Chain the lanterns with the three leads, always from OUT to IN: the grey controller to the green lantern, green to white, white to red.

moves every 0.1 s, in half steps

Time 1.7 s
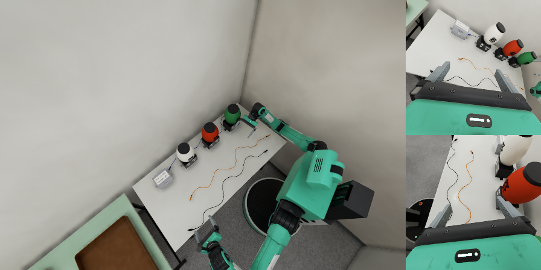C563 R553796401447567448421482559110e640832433 L482778250461556573566462565110e550820176

R502498500 L504498501
R504494501 L504494501
R504484501e500486500 L502484500e498484500
R504472501e500472498 L502468500e500470500
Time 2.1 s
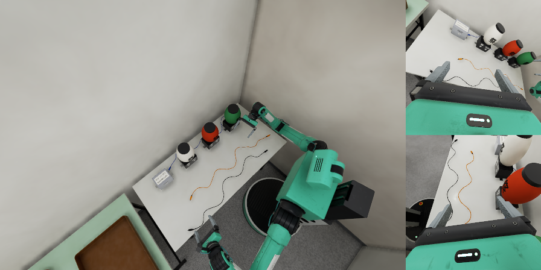C563 R553794401447567448421482559110e640831433 L482776250461556573566462565110e550819176

R502458500e500460498 L504456501e500456500
R504448501e498452502 L504448501e498450500
R504442501e493448503 L504442501e494444499
R502448500e496452501 L502446500e496450499
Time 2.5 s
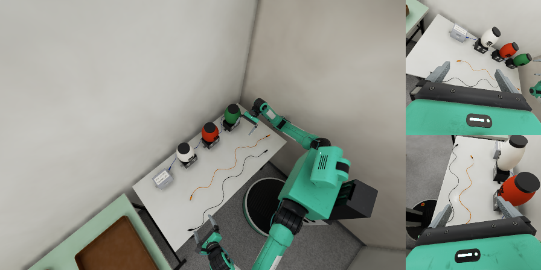C563 R553783401447567448421482559110e640822433 L482766250461556573566462565110e549809176

R502452500e498454500 L502450500e498452500
R502454500e500456500 L504454501e500454500
R504456501e500458500 L504454501e500456498
R504460501e500460500 L504458501e500458500
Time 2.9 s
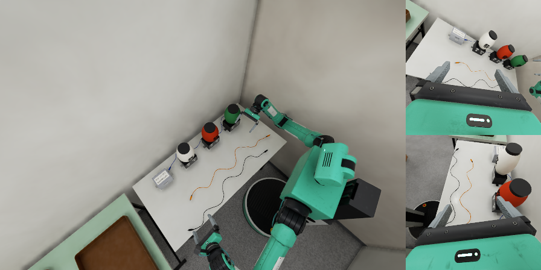C563 R553774401447567448421482559110e639812433 L482756250461556573566462565110e549799176

R504460501e500460498 L504458501e500458500
R502456500e500458500 L504456501e500456500
R502456500e500458500 L504454501e500456500
R504458501e500458500 L504456501e500456500
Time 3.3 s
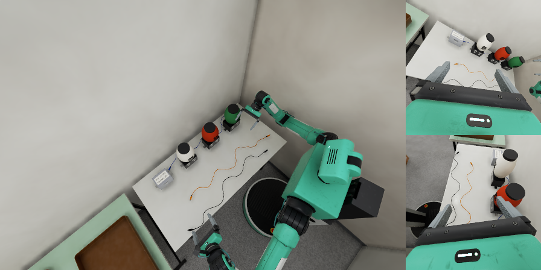C563 R553765401447567448421482559110e639803433 L482747250461556573566462565110e549790176

R504464501e503464496 L502462500e502462500
R504474501e505472497 L502474500e506472501
hold
hold
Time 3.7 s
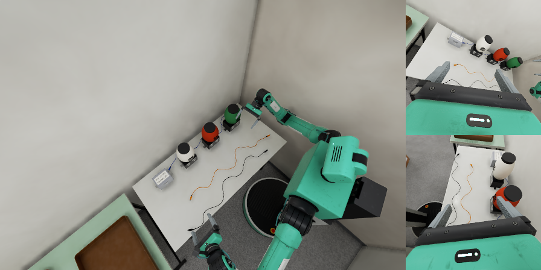C563 R553761401447567448421482559110e640797433 L482744250461556573566462565110e550785176

hold
hold
hold
B501501500
B504506500
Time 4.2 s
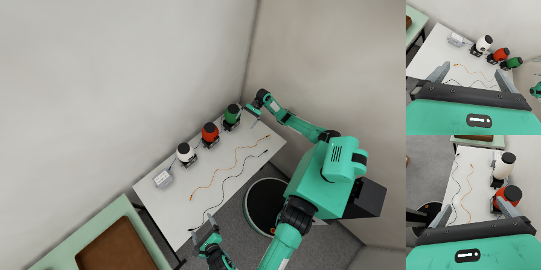C563 R553761401447567448421482559110e640798433 L482744250461556573566462565110e550785176

B510515500
B516526500
B522536500
B528545500
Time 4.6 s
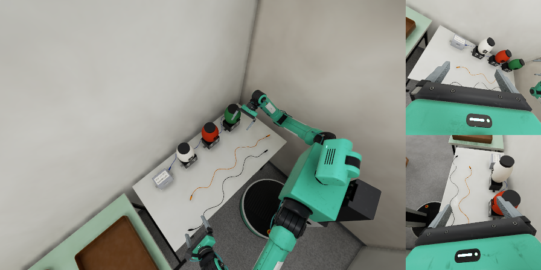C563 R543761398446566448421482559110e629798429 L472743246461556573566462565110e539785171

L499500494 B532551500
B534555500
B535556500
B535556500
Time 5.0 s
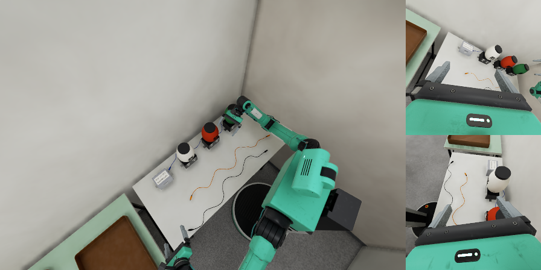C563 R517761387447567448421482559110e605798419 L447744236461556573566462565110e514785162

B534553500
B531549501
B527542501
B521534500
